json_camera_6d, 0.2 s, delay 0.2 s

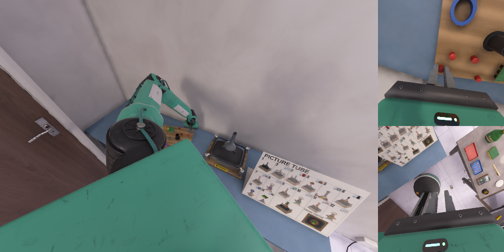R 494 298 138, 1 68 73, 65 55 -52, 18. L 22 43 1068, 5 56 83, -97 -17 17, 15. Base. Head 59 47. Camera 844, 0 -68 -73
{"right": {"position": [0.494, 0.298, 0.138], "rotation": [0.756, -0.484, 0.440, 0.654, 0.549, -0.520], "gripper": 0.018}, "left": {"position": [0.022, 0.043, 1.068], "rotation": [-0.240, 0.811, -0.534, -0.970, -0.174, 0.172], "gripper": 0.015}, "base": [0.000, 0.000, 0.000], "head": [1.030, 0.819]}

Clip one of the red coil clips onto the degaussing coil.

{"right": {"position": [0.493, 0.298, 0.137], "rotation": [0.756, -0.485, 0.440, 0.654, 0.550, -0.519], "gripper": 0.018}, "left": {"position": [0.035, -0.003, 1.007], "rotation": [-0.261, 0.807, -0.530, -0.964, -0.189, 0.187], "gripper": 0.000}, "base": [0.000, 0.000, -0.001], "head": [1.027, 0.819]}
